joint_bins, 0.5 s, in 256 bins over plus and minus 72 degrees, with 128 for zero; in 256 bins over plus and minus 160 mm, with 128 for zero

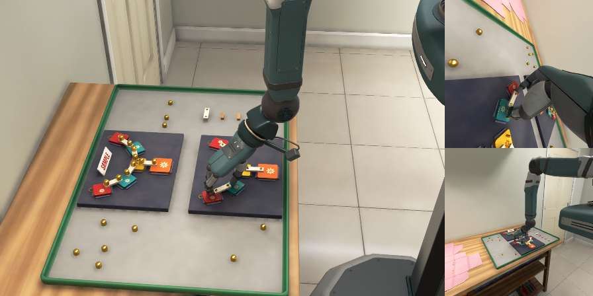R joints -17 68 113 -40 -24, 524 139 44, 15 -21 -97, 81 58 0, 27, tips 15 17 124, 15 74 125, 7 44 66. Torso joints 875. Base. Camera 429 1045 945, 8 -75 -66, -100 -10 -1

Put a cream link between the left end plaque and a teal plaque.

128 123 133 128 128 76 128 129 128 128 129 128 128 128 131 128 128 128 128
